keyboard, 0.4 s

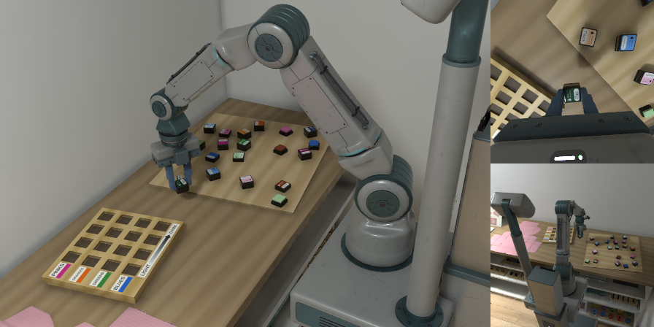R -204 792 1165, 0 100 0, 88 0 47, 32. Base. Camera 877, -3 54 84, 100 5 0

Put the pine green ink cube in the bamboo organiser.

> a63 f7 s53 e31 x12
